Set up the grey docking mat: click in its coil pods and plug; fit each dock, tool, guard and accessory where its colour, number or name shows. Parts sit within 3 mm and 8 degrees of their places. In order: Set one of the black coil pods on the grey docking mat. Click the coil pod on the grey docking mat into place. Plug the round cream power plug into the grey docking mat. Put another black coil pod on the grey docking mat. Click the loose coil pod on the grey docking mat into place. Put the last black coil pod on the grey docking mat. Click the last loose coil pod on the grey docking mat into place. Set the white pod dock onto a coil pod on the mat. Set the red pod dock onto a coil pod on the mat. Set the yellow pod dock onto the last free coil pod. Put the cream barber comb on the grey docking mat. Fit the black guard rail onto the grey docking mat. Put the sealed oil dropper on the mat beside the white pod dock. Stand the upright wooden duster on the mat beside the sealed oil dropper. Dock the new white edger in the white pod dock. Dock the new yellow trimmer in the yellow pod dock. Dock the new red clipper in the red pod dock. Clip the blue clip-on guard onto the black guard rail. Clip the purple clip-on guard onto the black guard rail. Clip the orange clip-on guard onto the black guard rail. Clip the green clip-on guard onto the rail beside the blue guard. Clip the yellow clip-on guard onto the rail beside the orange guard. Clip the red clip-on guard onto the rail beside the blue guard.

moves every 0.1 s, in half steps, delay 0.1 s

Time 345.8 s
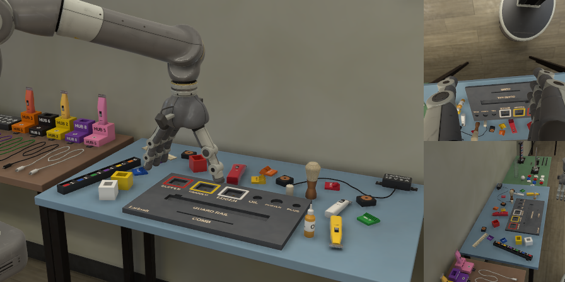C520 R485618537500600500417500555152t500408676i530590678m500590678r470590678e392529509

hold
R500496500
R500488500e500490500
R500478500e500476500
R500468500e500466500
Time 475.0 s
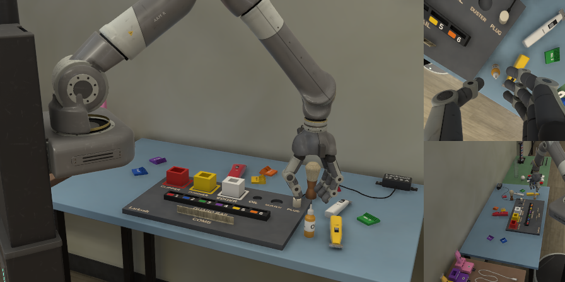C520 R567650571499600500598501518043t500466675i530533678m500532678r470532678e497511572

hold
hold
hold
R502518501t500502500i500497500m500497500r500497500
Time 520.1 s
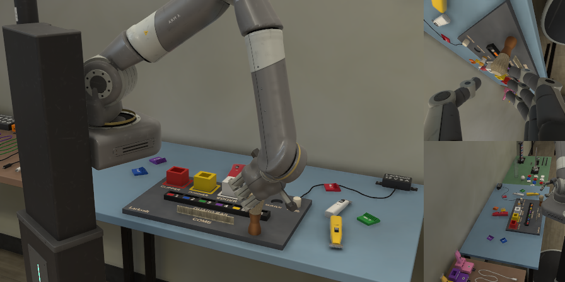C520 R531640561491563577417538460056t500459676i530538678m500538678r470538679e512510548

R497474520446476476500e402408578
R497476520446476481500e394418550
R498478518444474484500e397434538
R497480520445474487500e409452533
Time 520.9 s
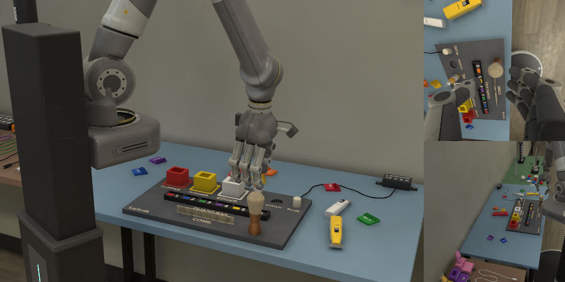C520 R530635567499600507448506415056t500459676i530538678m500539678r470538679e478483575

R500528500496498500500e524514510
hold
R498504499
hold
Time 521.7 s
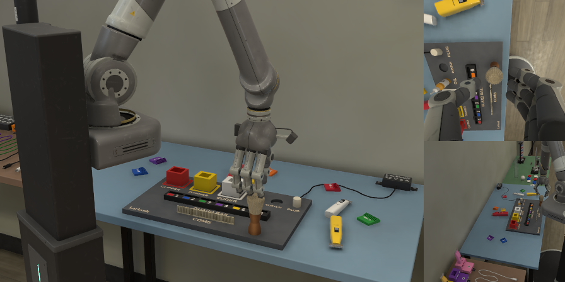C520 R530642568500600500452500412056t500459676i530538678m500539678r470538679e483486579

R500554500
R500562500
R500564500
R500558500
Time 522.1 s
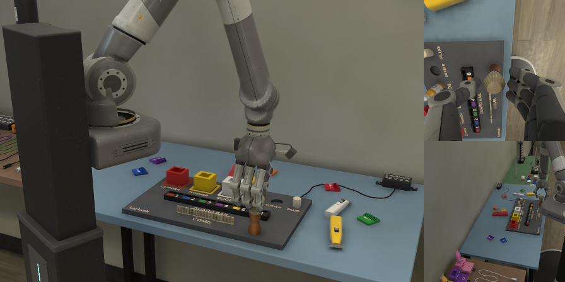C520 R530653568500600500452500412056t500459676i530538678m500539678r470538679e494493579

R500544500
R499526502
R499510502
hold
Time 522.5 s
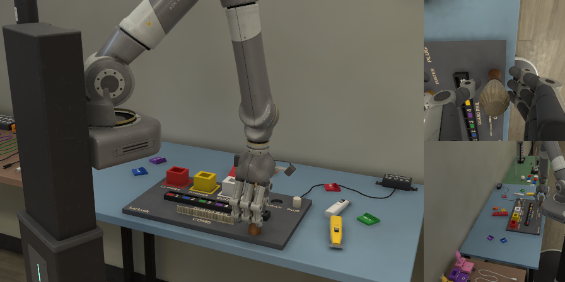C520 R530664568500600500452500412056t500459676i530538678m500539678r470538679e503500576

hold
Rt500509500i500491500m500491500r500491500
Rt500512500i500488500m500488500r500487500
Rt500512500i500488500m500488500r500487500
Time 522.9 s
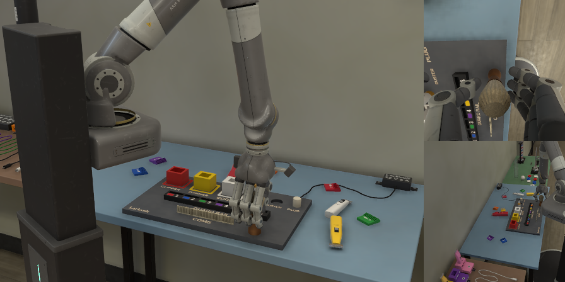C520 R530664568500600500452500412053t500461676i530537678m500537678r470537679e503500576

Rt500513500i500488500m500488500r500487500
Rt500507500i500495500m500495500r500494500
Rt500506500i500495500m500494500r500494500
Rt500502499i500499500m500497499r500499499
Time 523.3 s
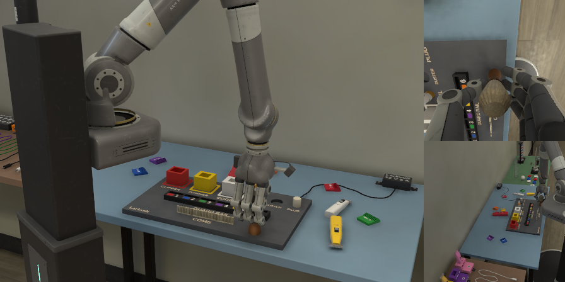C520 R530664568500600500452500412027t500474676i530522678m500525679r470521679e503500576

Rt500505498i500498499m500495498r500498499
Rt500507497i500498499m500494498r500497499
Ri500498499m500494498
R502492501t500507498i500498499m500492498r500497499
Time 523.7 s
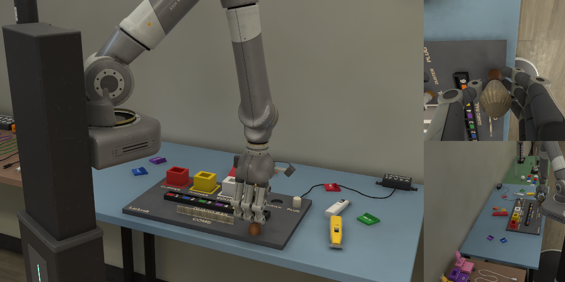C520 R530664568500600500452500412026t500475676i530520678m500525679r470519678e503500576

R502476504
R510464525500498500500
R526460561500494500500i500499500
R539468590500490500500
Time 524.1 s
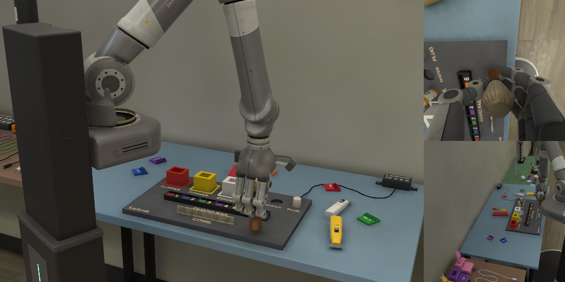C520 R531659570500600500452500412026t500477675i530519677m500525679r470516677e499497579

R547484607500488500500
R550496613499488502500e494522571
R550500613500488500500
R548506609500488500500
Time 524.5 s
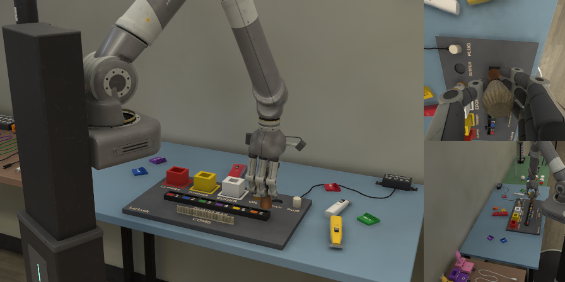C520 R541655593499600500460500408026t500477675i530518677m500526679r470516677e494499595

R543518602500490500500
R533528577501492498500
R517532537m500490497
R506524509
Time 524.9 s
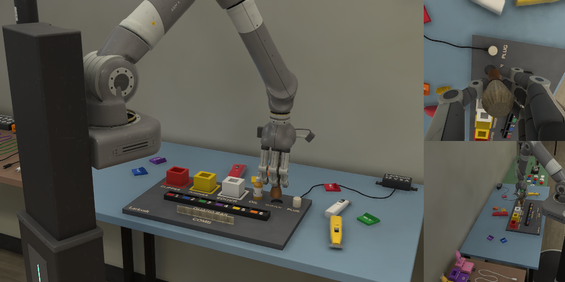C520 R550659614499600499467499406026t500477675i530518677m500525679r470516677e495507608

R501510498
hold
R498500499
hold
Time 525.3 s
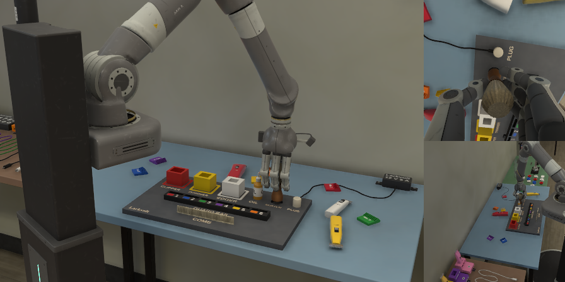C520 R551662616500600500467500405026t500476675i530518677m500525679r470516677e497510609

R502502501497500501500
R502506504494500501500
R501510506493500503500
R501512503494500501500
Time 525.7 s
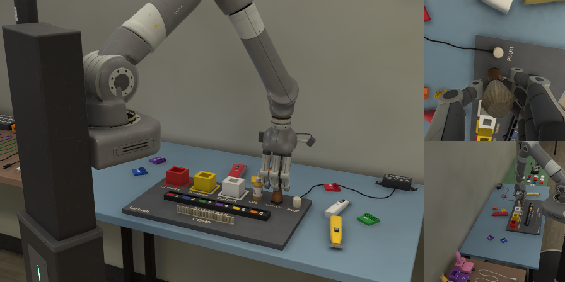C520 R551663616499600498467498406026t500476675i530518677m500525679r470516677e497511611

R500514500497500501500
R498516499
R500512500
R500506500
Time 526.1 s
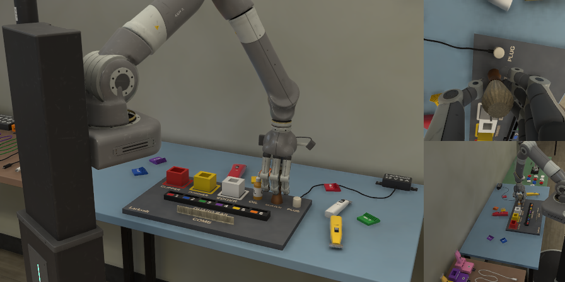C520 R551666616498600495467495406026t500476675i530518677m500525679r470516677e498514614

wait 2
Rt500503499m500495498
Rt500501500m500499500
Rt500498500i500502500m500501500r500502500
Rt500497500i500503500m500503500r500503500
Rt500496500i500505500m500504500r500505500
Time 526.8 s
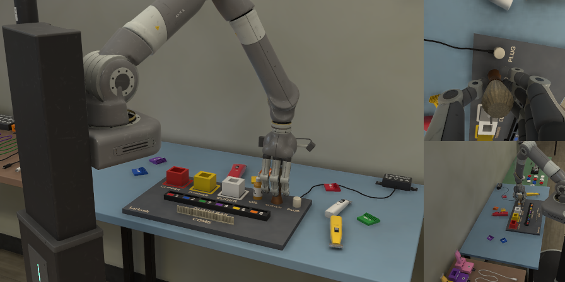C520 R551667616498600495467495406029t500475676i530519677m500527679r470517677e498515614

Rt500492500i500510501m500507500r500512501
Rt500486500i500517501m500512499r500519501
Rm500508499
Rr500510500
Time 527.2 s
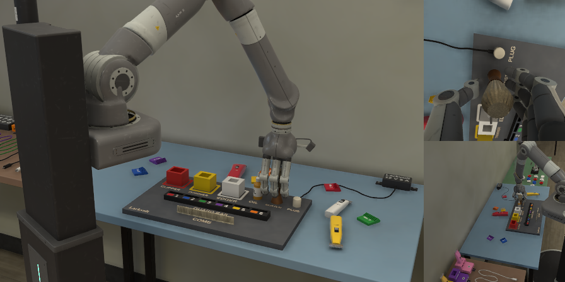C520 R551667616498600495467495406048t500465676i530532678m500536679r470532678e498515614

Rt500496500i500504500
hold
hold
R500492500
R500476500
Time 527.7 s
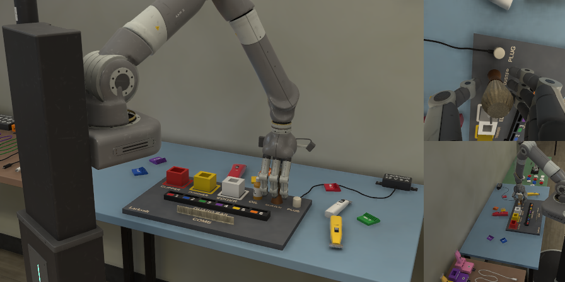C520 R551667616498600495467495406055t500460676i530538678m500538678r470538678e498515614

R500450500
R500418500
R512400500499492502500
R534400498499476502500
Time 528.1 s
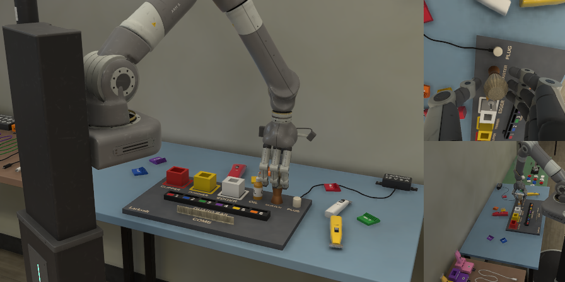C520 R551656616499600496467495406055t500460676i530538678m500538678r470538678e492508612

R566428496500452504500e514486462
R600474494500430507500
R620508492500416507500
R622522493502414508500
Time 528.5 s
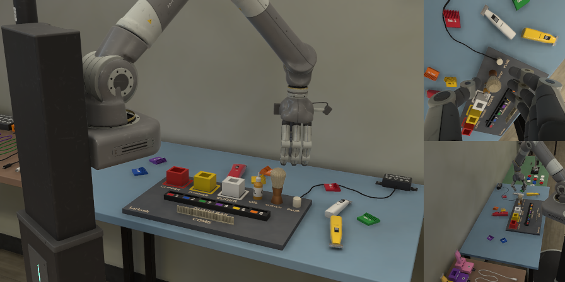C520 R564640616498600495502495400056t500460676i530538678m500538678r470538678e495505605

R617526492502416508500
R613534492503418507500
R596548493504432505500
R563566497503454502500
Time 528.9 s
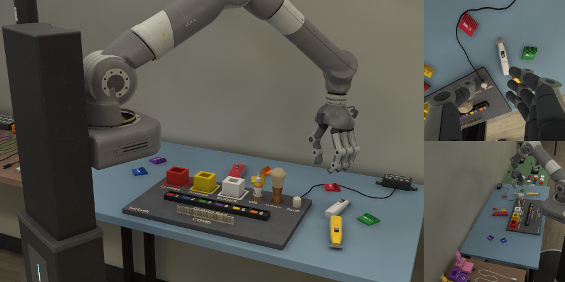C520 R591646614494600493563498422056t500460676i530538678m500538678r470538678e514523598

R533576499503476499500
R512576503501490498500
R502566501
R500550500
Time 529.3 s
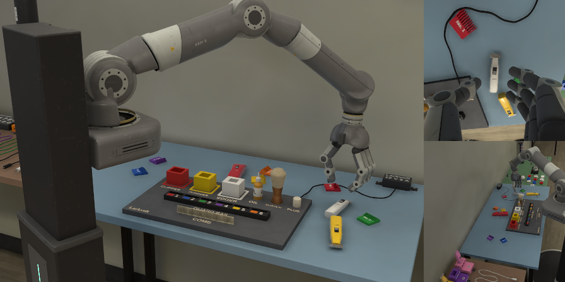C520 R600661613494600493579500439056t500460676i530538678m500538678r470538678e523540596

R500532500
hold
hold
hold
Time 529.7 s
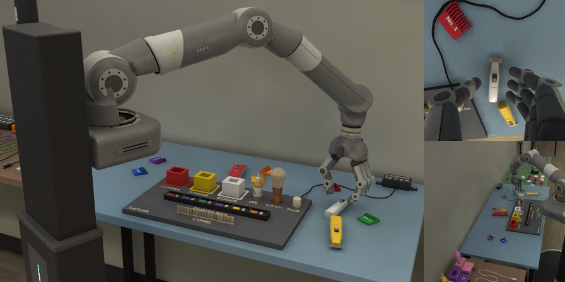C520 R600669613494600493579500439056t500460676i530538678m500538678r470538678e525545597

hold
R500516500t500505500i500496500m500495500r500495500
R501532498
R499538497500502500500t500505500i500496500m500495500
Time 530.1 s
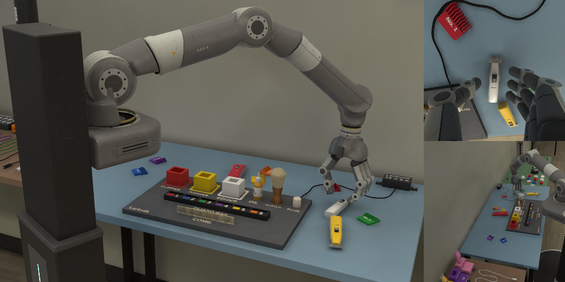C520 R600670613495600493579500439054t500460676i530537678m500538678r470537678e525545597

R500532500t500505500i500496500m500495500r500495500
R500518500t500505500i500496500m500495500
Ri500496500r500496500
Ri500499500m500499500r500499500
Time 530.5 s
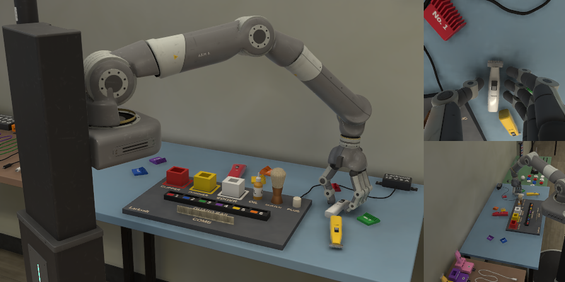C520 R600677613495600493578500438041t500466676i530532678m500531678r470531678e526550597

Rt500505499i500498500m500497500r500498500
Rt500509498i500496499m500495499r500496499
Rt500514496i500493499m500492498r500493499
Rt500517495i500490498m500490498r500490498
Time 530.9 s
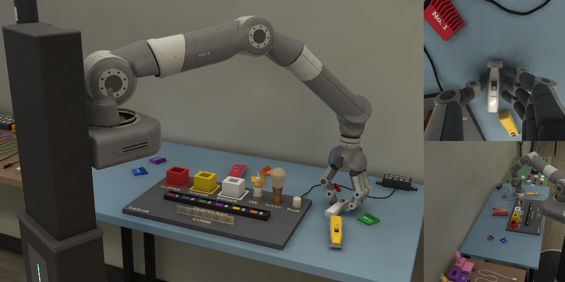C520 R600677613495600493578500438029t500474675i530528677m500526678r470527677e526550597

Rt500514495i500491498m500492498r500491498
Rt500512496i500491498m500491498r500492498
Rm500490497r500492498
R500498500t500512496i500494499r500492498
